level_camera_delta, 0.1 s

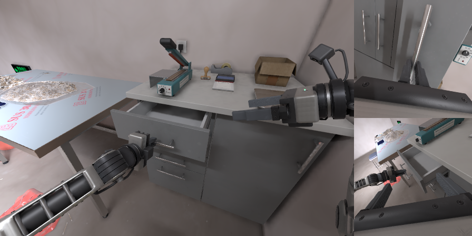R 174 159 297, -70 43 57, 66 11 74, 110. L -94 357 395, 31 40 86, 14 -91 38, 12. Camera 1149, 0 53 85, 100 0 0

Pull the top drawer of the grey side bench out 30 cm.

R500500500500500500500 L485501458499501499489
